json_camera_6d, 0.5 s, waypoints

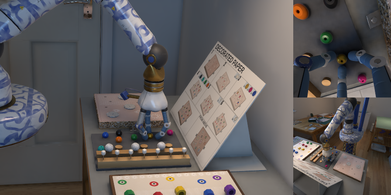R 13 112 1522, -5 93 37, 71 -23 67, 28, tips 0 -22 146, 19 11 147, -19 11 147. Base. Camera 1474, 5 -93 -37
{"arm": {"position": [0.013, 0.112, 1.522], "rotation": [-0.701, -0.297, 0.648, 0.712, -0.226, 0.665], "gripper": 0.028, "thumb": [0.000, -0.022, 0.146], "index": [0.019, 0.011, 0.147], "middle": [-0.019, 0.011, 0.147]}, "base": [0.000, 0.000, 0.000]}

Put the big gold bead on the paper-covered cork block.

{"arm": {"position": [0.013, 0.117, 1.524], "rotation": [-0.700, -0.297, 0.649, 0.712, -0.228, 0.664], "gripper": 0.012, "thumb": [0.000, -0.018, 0.146], "index": [0.015, 0.009, 0.146], "middle": [-0.015, 0.009, 0.146]}, "base": [0.000, 0.000, 0.000]}
